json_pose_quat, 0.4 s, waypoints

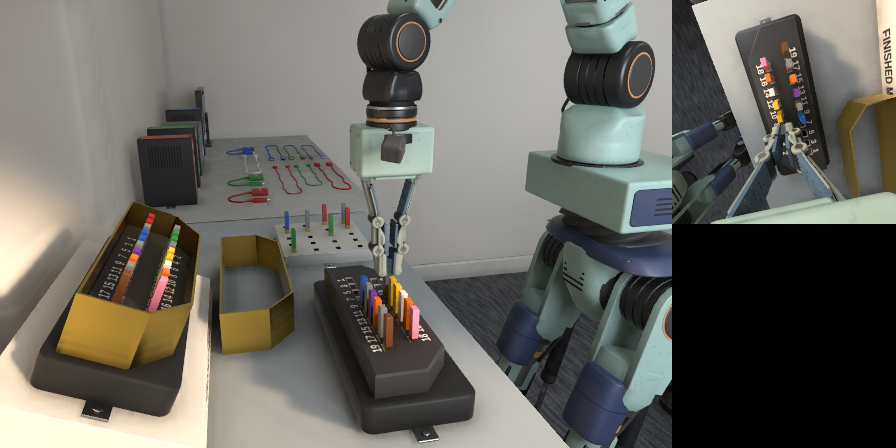R 467 169 122, 0 0 -100, 100 -1 0, 7. Base. Camera 675 810 394, -20 -93 -31, -98 21 -1
{"arm": {"position": [0.467, 0.169, 0.122], "rotation": [0.000, 0.712, 0.702, 0.002], "gripper": 0.007}, "base": [0.000, 0.000, 0.000]}

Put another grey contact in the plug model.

{"arm": {"position": [0.467, 0.169, 0.101], "gripper": 0.020}}
